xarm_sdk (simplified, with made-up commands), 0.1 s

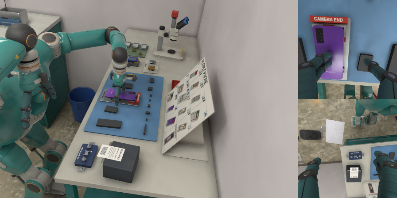R 308 -251 275, 0 0 -100, 0 100 0, 126, tips 0 -75 146, 12 74 147, -12 74 147. L 462 159 54, -1 3 -100, 5 -100 -3, 79, tips 0 50 145, 12 -47 148, -12 -47 148. Base. Camera 693 -777 782, -7 79 -60, 98 15 9
right.set_servo_cartesian([308.0, -250.9, 274.9, 179.9, 0.0, 179.9])
right.set_gripper_position(850)
right.move_thumb(0.0, -74.9, 145.6)
right.move_index(11.5, 73.6, 146.7)
right.move_middle(-11.5, 73.6, 146.7)
left.set_servo_cartesian([462.3, 159.2, 54.1, -178.5, 0.4, 2.7])
left.set_gripper_position(534)
left.move_thumb(0.0, 49.6, 145.3)
left.move_index(11.5, -46.8, 148.1)
left.move_middle(-11.5, -46.7, 148.0)
base.move(0.0, 0.0, 0.0)

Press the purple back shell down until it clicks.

right.set_servo_cartesian([307.6, -251.2, 275.1, 179.9, 0.0, 179.9])
left.set_servo_cartesian([462.3, 159.0, 65.1, -179.6, 0.4, 2.7])
left.set_gripper_position(537)
left.move_thumb(0.0, 49.9, 145.3)
left.move_index(11.5, -47.8, 147.1)
left.move_middle(-11.5, -47.7, 147.0)
base.move(-0.1, -0.1, 0.0)
